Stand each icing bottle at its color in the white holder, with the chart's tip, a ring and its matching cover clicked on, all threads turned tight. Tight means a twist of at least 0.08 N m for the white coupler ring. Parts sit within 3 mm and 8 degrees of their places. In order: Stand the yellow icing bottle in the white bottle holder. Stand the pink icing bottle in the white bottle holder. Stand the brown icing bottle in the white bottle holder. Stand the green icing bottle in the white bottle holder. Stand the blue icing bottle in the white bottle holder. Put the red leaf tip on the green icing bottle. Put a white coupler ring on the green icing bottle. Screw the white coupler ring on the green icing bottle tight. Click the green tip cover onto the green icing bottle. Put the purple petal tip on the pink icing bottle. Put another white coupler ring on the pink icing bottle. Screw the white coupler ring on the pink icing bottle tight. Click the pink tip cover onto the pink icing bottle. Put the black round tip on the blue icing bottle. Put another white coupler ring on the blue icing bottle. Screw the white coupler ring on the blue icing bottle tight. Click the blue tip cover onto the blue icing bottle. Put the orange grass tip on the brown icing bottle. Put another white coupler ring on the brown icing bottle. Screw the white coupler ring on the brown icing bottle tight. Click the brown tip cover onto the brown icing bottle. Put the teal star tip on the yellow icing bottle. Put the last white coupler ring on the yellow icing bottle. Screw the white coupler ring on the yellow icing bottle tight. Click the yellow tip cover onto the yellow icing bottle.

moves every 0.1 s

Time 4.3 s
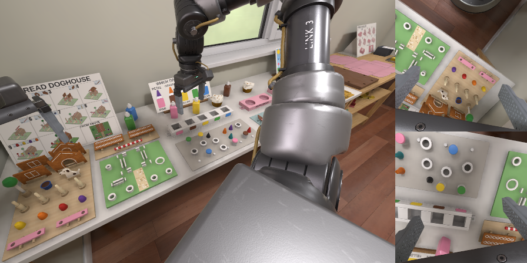C542 R493584379500600500439500421110e548492353 L423558297500600500439500421110e432475227

hold
B501500496
B504500486
R500500500 B507500472
R501501501 B511500458
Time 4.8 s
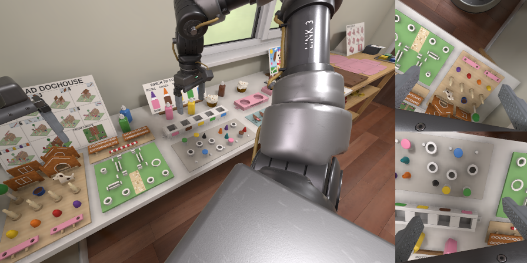C542 R493583379500600500439500421110e548492354 L423558297500600500439500421110e432475227

R502501501 L501500502 B515499445
B517499435
R501500501 L501500502 B519499428
B520499424
R501499500 B522498421
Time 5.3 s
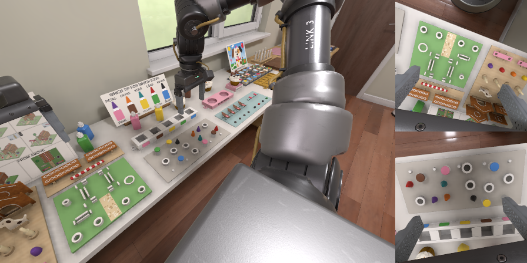C542 R494584379500600500439500421110e548492353 L423558298500600500439500421110e432475227

R501500500 B521498420
B520499425
B518499432
B516499440
R499499498 B514499449
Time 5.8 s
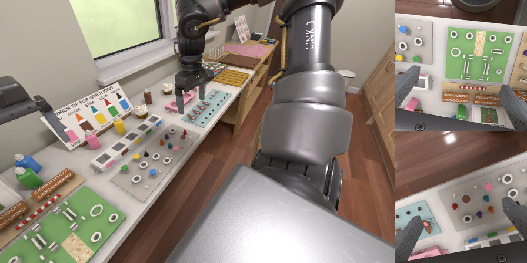C542 R494584379500600500439500421110e548492353 L423558297500600500439500421110e432475227

L500500498 B510499463
B506500477
R498499499 L499500498 B503500492
L499499497 B507500509
B515500529
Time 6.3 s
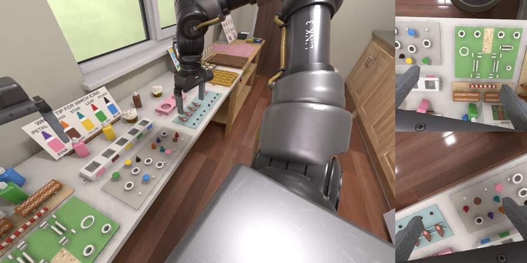C542 R493584379500600500439500421110e547492354 L422558297500600500439500421110e431475227

R496500500 B524501547
R493502502 L494502502 B531501560
L494502501 B535502567
B535502566
L500499497 B530502559
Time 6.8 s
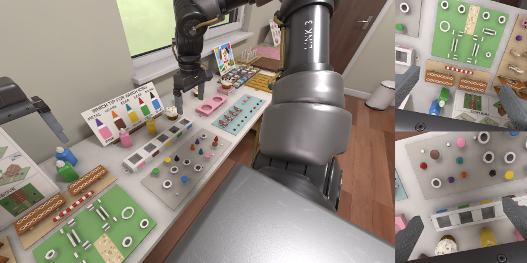C542 R493584379500600500439500421110e548492353 L422559297500600500439500421110e433475226

B524501546
B515500528
R504499499 L504499500
L505499501
R505499499
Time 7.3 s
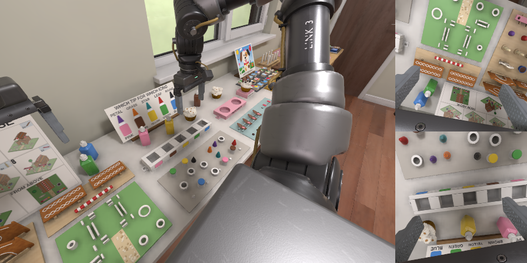C542 R493584379500600500439500421110e547492353 L423558297500600500439500421110e432475227

hold
hold
hold
hold
hold
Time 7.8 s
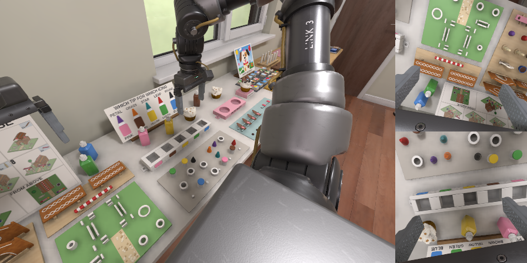C542 R494584379500600500439500421110e548492353 L423559297500600500439500421110e432475227

hold
hold
R501499501
R503498503500500501500
R506497505500500503500
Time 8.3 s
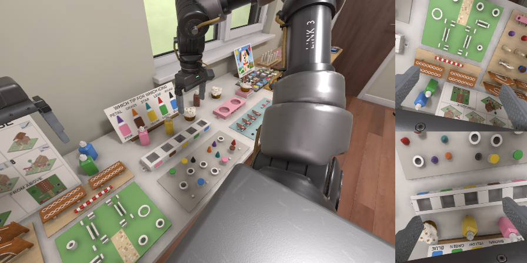C542 R494583380499600500439500421110e549492353 L423559297500600500439500421110e432475227

R508495506501500504500
R510494508501500504500
R511494509501500505500e520502496
R513494510501499506500
R514494511501499507500
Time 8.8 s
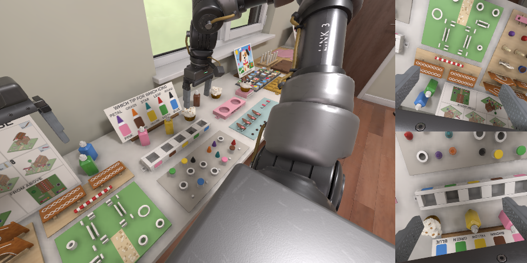C542 R499581384491600501439495421110e558493352 L423558297500600500439500421110e432475227

R517494512501499508500
R518496513501499508500e532511496
R518497513502498509500e533513495
R517499512502497510500e534516495
R516500511502497511500
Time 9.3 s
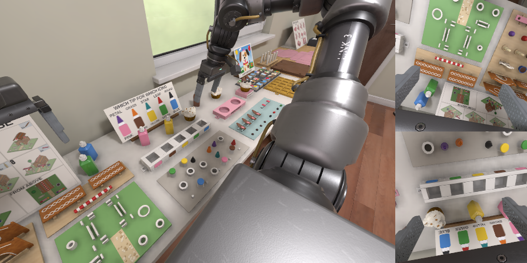C542 R508579390476597503443488418110e573499350 L423558297500600500439500421110e432475227

R515503510501496511500
R514506509501495512500
R510508508502493513500
R505510507502492513500
R500512506503491513500e524538503
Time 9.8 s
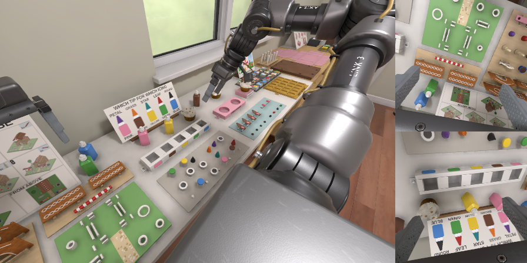C542 R512582394456590502455480413110e589514350 L423558297500600500439500421110e432475227

R495514505503491514500e521543505
R488515503504489514500e517546507
R482515502504487514500e510546510
R475514500505486514500e504545512
R468512498506485514500e497546515
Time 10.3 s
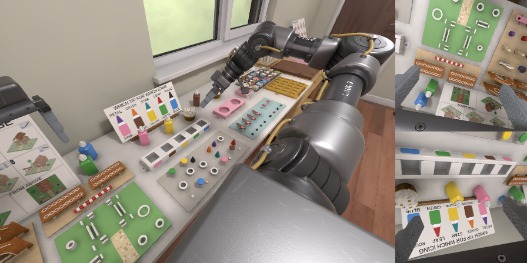C542 R506589395438579497476478405110e596534353 L423558297500600500439500421110e432475227

R461510496508483514500e491543517
R456506494509482514500e485537518
R451502492510481514500e478533520
R447498490512480513500e473529521
R443493487514480512500e468524522
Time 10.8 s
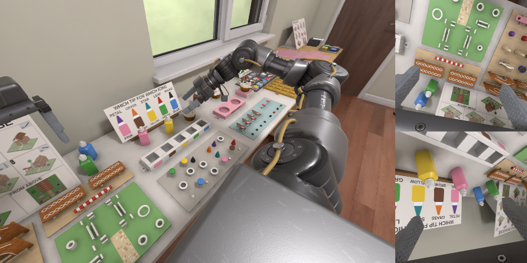C542 R482591392424563486513494401110e588553362 L423558297500600500439500421110e432475227

R443490484515479511500e464516522 Le499499501
R444489480516479509500e462509521
R448490477517478506500e459501520
R454494474518478503500e459495518
R462498473518478500500e461488516
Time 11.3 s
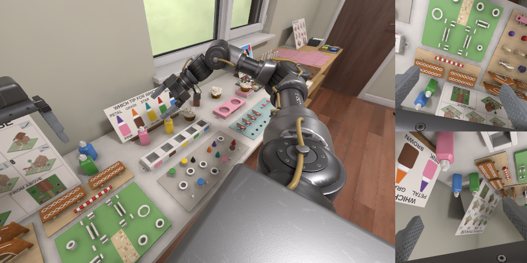C542 R458588382424560474547522414110e569556372 L423558297500600500439500421110e432475227

R471503472519478497500e462484511
R480507474520478494500e464479509
R487509477521478492500e467473507
R494509483521479490500e468468504
R500508489521480489500e471464501
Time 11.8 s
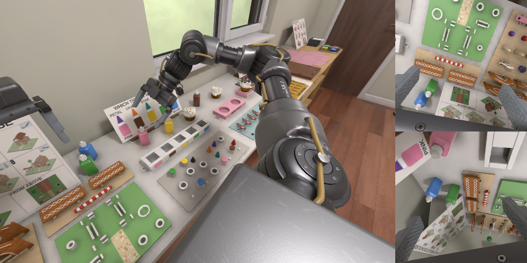C542 R450591371442577473576538447110e553546376 L423558297500600500439500421110e432475227

R505505495522482489500e475463498
R509502501522483489500e479463496
R513499505521484488500e481463494
R516496509520485488500e483463492
R519493513519487488500e487462489
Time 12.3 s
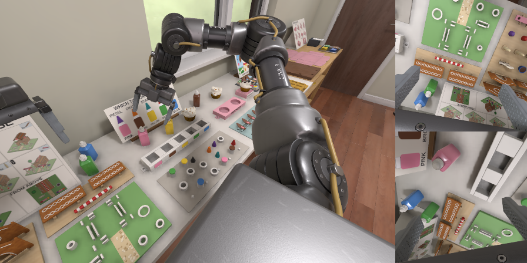C542 R455591373464593489592534483110e543528375 L423559297500600500439500421110e432475227

R521490516518489488500e490463488
R523488518517491488500e492464486
R523486518516492489500e495467486
R523484519515493489500e497469485
R523483518514494490500e498472486
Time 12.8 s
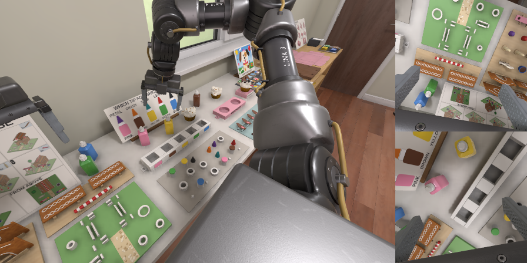C542 R466585382481598511598518504110e540512368 L423558297500600500439500421110e432475227

R523483517512495490500e499475486
R522484515511496491500e500478487
R520485514509497492500e501480488
R517486511508498494500e501483489
R514488510506499495500e501486491
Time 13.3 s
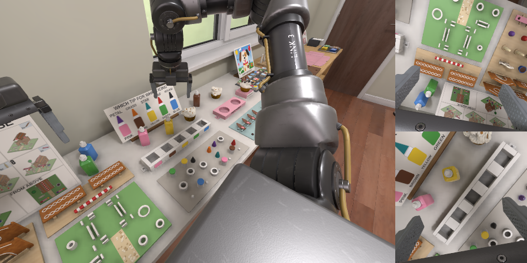C542 R476578388493596525599504512110e540502362 L423559297500600500439500421110e432475227

R512490507505499496500e501490493
R509493505503499497500e500493495
R505496503502499498500
hold
hold
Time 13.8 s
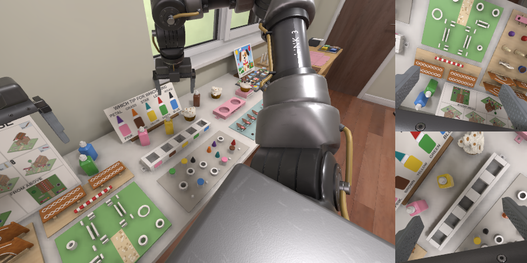C542 R479575390496596529599500513110e541499360 L423559297500600500439500421110e432475227

hold
R497506503500500500460 L495500492500498500500
R492513507500500500460 L490500483500495500500
R486525514500500500460 L481500470500491500500
R480532518500500500460 L475500460500488500500
R476540522501501500463e472527516 L469500452500485500500e468494460
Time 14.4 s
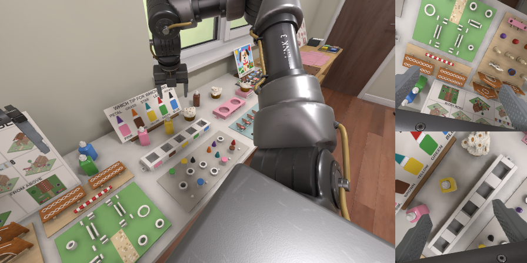C542 R475582394496596529599500513085e535503363 L418559290500600500445500417110e427472219

R474543524e470531517 L468500449500484500500e458500456
R475543524e472536517 L467500448500484500500e452506455
R478539522e475532513 L467500447499484500500e454510454
R484530515e482525509 L468500447499483500500e459512454
R491521509e489519507 L468500447499483500500e463514454
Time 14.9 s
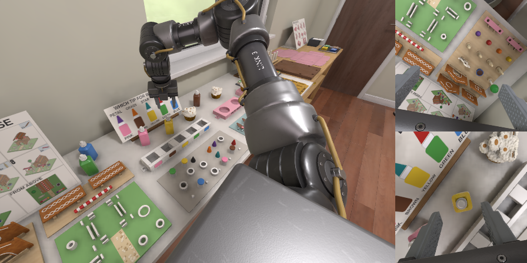C542 R464602405497596529599500512055e523517370 L401559263500600501471501404110e407475197

R496511504 L468499446499483500500e467515453
L468500446499484500500e472516453
L468500447499484500500
L467500448499484500500
L469499451499484500500
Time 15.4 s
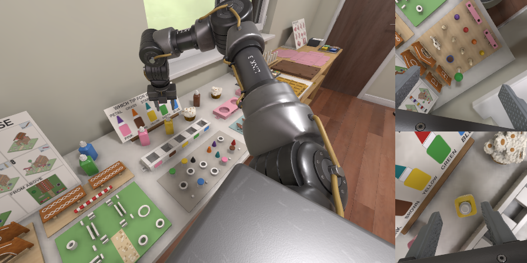C542 R463605406496595530599500512055e522520371 L386559239500600500497500400110e395481175

L472500454500485500500
L478500464500489501500
L485500475499492501500
L492499487
L497499496499498500500
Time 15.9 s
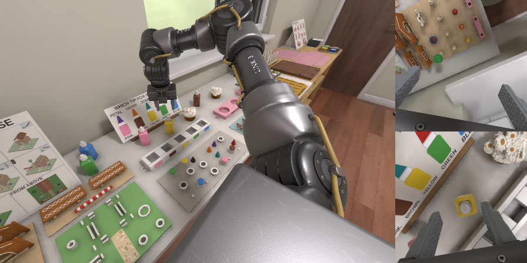C542 R463605406496595530599500512055e522520372 L377559224500600500514500401110e394485162

hold
hold
hold
hold
R501509499500498500500
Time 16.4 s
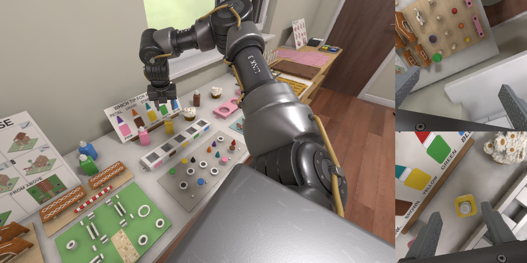C542 R463605406496595530599500512055e522520371 L376559223500600500515500401110e394485162

R501520500500497500500e503516506
R502532500499495500500e504527510
R502538501499495500500e504532511
R502539501e503530509
R501536501500498500500e500528507
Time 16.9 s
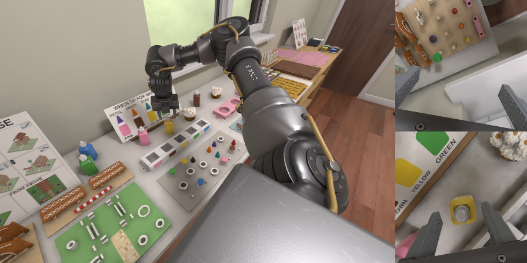C542 R464619406495596529598500519055e523531375 L376559223500600500515500401110e394485162

R500528501e498523505
R500521501e499520504
R500512501e501514503
hold
R500500500
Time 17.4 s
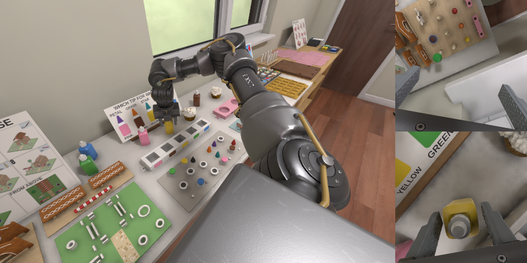C542 R464628407494596529598500519055e523539377 L376559223500600500515500401110e394485162

R500500500501500500482
hold
R500500500500500500500
hold
hold
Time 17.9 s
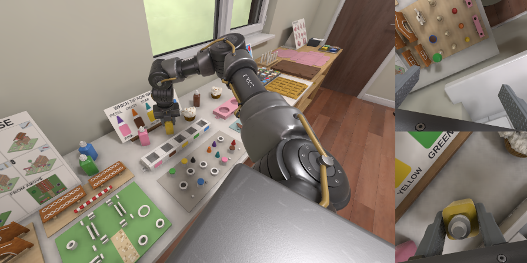C542 R464628407494596529598500519040e523539377 L376559223500600500515500401110e394485162

hold
R500500499500500500497
hold
hold
R500500500
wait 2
R500492500
R500483500500499500500
R501471498500493500500
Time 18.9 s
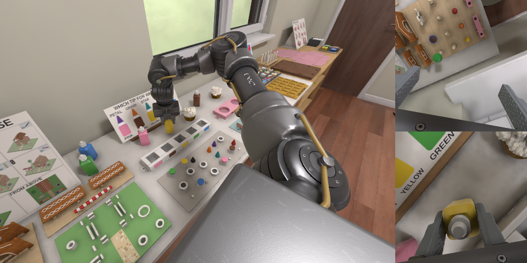C542 R464626407494596529598500520039e523538376 L376559223500600500515500401110e394485162

R503464494500487500500
R509462485500480500500
R516465475500475500500
R525476464500474500500
R529488459500475500500e547497497
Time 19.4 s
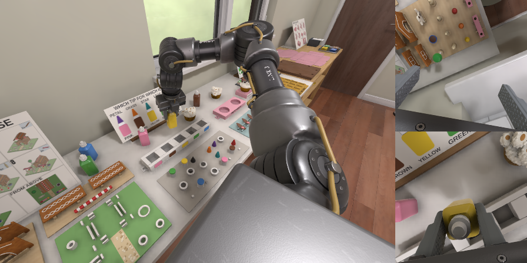C542 R470610396485595525585500553039e537531376 L376559223500600500515500401110e394485162

R527503462500478500500
R519513472500481500500
R510518484499486500500
R504517493499490500500
R501510498
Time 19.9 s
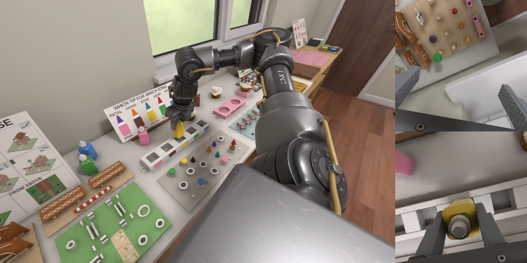C542 R477615387479595521570500572039e550535375 L376558223500600500515500401110e394485162

R501504499
hold
hold
hold
R500504499
R501508498
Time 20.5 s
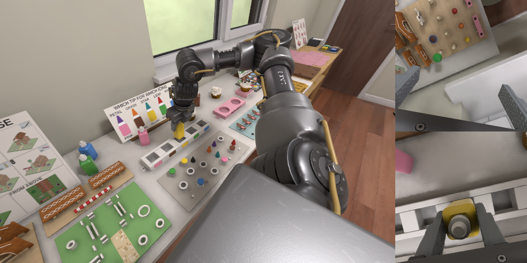C542 R477616387478595520568500573039e551536375 L376558223500600500515500401110e394485162

R501511498
R500511500
R500513500
R500515500
R500516499
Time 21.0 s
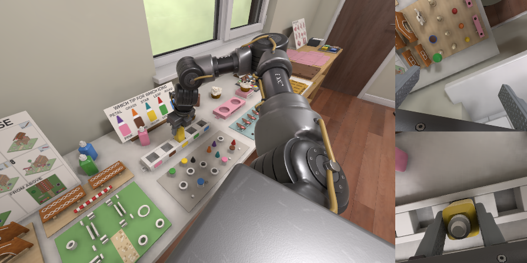C542 R477623386478595520569500573039e550539376 L376558223500600500515500401110e394485162

R500514500
R500509499
hold
hold
hold
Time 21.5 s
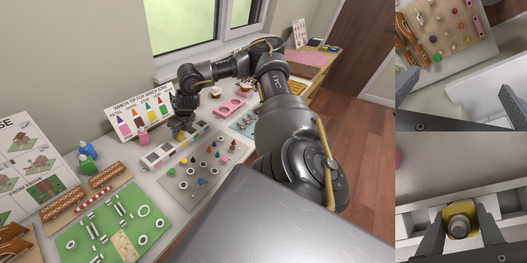C542 R477627386478595521569500573039e550541376 L376558223500600500515500401110e394485162

R500500500500500500513
hold
hold
hold
R500498500
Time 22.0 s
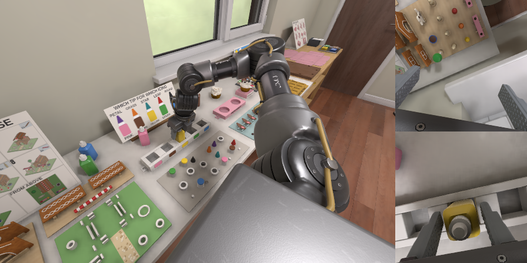C542 R477627386478595521569500573052e550541377 L376559223500600500515500401110e394485162

R500491500
R500481500500500500503e501489498
R499467500500503500500e502482497
R497456499500506500500e498477496
R489449500500512500500e485471495
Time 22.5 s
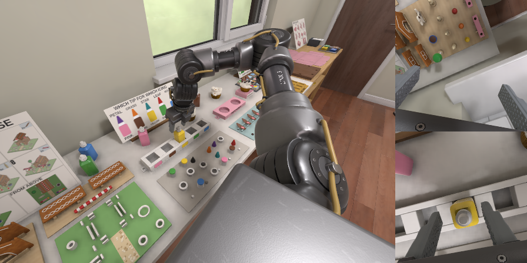C542 R477614386479595522572500569055e550536375 L376559223500600500515500401110e393485162

R477450500500515499500e470466495
R460464499500517499500e449461493
R447481498500517499500e435467491
R440497499500515500500e429480490
R439506499500514500500
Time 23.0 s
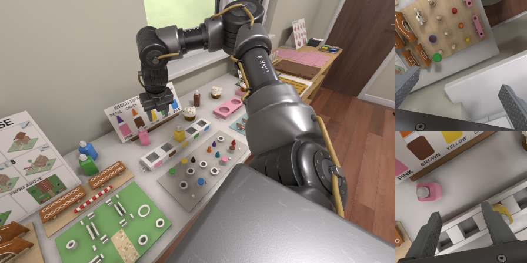C542 R458602386485596526587500550055e527521372 L376559223500600500515500401110e394485162

R444509499500512500500
R452510498500510500500
R465509499500507501500
R478509499500505501500
R490506500
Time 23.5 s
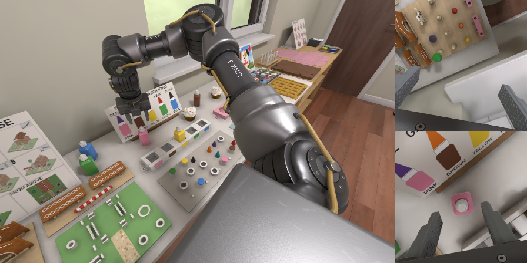C542 R438606385490596527593500536055e504523368 L376559223500600500515500401110e394485162

R497503500501501500500
hold
hold
hold
R500509501
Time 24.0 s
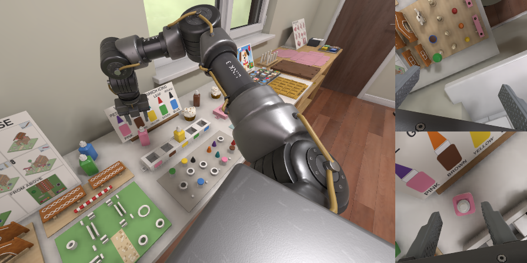C542 R437607385490595528594500535055e502523367 L376559223500600500515500401110e394485162

R500519502
R501531503499499500500
R500536503
R500538502500499500500
R500534502e495518503
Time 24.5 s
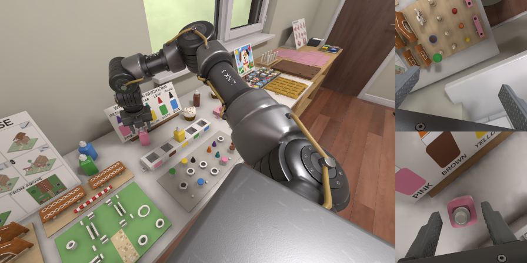C542 R437622386490596527593499537055e500531369 L376559223500600500515500401110e394485162

R500528501e496514502
R500521501
R500512500
hold
hold
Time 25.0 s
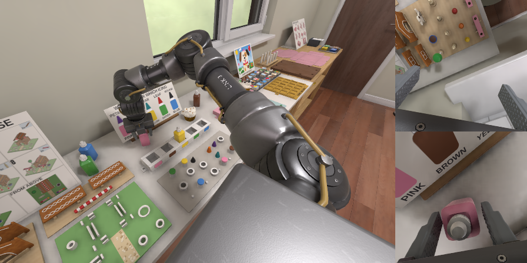C542 R437630387490596528593499537055e499536370 L376559223500600500515500401110e394485162

R500499500500500501481
hold
hold
hold
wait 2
R500491500500499500500
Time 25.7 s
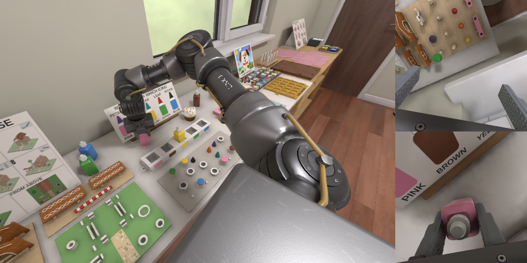C542 R437629387489595528593500537039e499537370 L376559223500600500515500401110e394485162

R500481499500498500500
R501467496500494500500
R505460490500490500500
R512459477500486500500
R519467463500483500500e526474500
